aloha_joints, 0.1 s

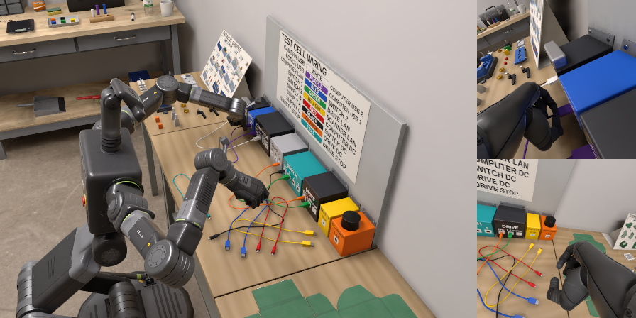R joints 152 77 -106 127 -94 91 -98, 417 -318 242, 13 22 -97, 87 -50 0, 8, tips 18 30 107, 18 64 108, 7 43 74, -10 41 66, -22 39 60. L joints 109 38 -115 71 64 -84 133, 660 385 30, 31 1 -95, 1 -100 0, 0, tips 16 -37 105, 19 -53 108, 7 -45 63, -10 -42 56, -22 -42 51. Torso joints 187. Base. Camera 17 -1301 1183, 28 76 -59, 94 -34 0
[1.910, 0.655, -2.001, 1.235, 1.113, -1.474, 2.326, 0.00, 0.016, -0.037, 0.105, 0.019, -0.053, 0.108, 0.007, -0.045, 0.063, -0.010, -0.042, 0.056, -0.022, -0.042, 0.051, 2.649, 1.336, -1.855, 2.210, -1.639, 1.591, -1.709, 0.09, 0.018, 0.030, 0.107, 0.018, 0.064, 0.108, 0.007, 0.043, 0.074, -0.010, 0.041, 0.066, -0.022, 0.039, 0.060, 0.187, 0.000, 0.000, 0.000]

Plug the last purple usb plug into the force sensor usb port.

[1.909, 0.653, -1.999, 1.229, 1.113, -1.475, 2.322, 0.00, 0.019, -0.047, 0.100, 0.021, -0.042, 0.101, 0.007, -0.045, 0.063, -0.011, -0.042, 0.057, -0.022, -0.042, 0.051, 2.648, 1.336, -1.856, 2.209, -1.639, 1.590, -1.709, 0.09, 0.018, 0.030, 0.107, 0.018, 0.064, 0.108, 0.007, 0.043, 0.075, -0.010, 0.040, 0.065, -0.021, 0.039, 0.059, 0.187, 0.000, 0.000, 0.000]
